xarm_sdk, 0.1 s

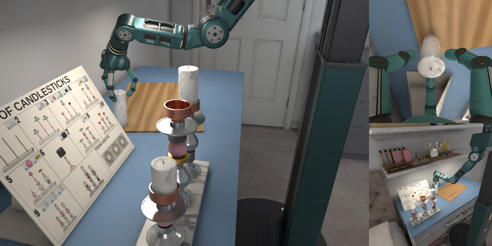R 579 113 891, 0 0 -100, -91 42 0, 58, tips 0 -37 152, 32 19 152, -32 18 152. Base. Camera 112 1040 1285, 21 -87 -45, -97 -24 1
arm.set_servo_cartesian([579.5, 112.8, 890.6, 179.9, -0.1, -114.8])
arm.set_gripper_position(333)
arm.move_thumb(0.0, -37.4, 152.3)
arm.move_index(32.4, 18.7, 152.3)
arm.move_middle(-32.0, 18.5, 152.3)
base.move(0.0, 0.0, 0.0)

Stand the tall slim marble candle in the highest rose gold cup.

arm.set_servo_cartesian([579.5, 112.8, 875.5, 180.0, 0.0, -114.8])
arm.set_gripper_position(275)
arm.move_thumb(0.0, -29.4, 152.3)
arm.move_index(26.4, 14.7, 152.3)
arm.move_middle(-26.0, 14.5, 152.3)
base.move(-0.1, 0.0, 0.0)
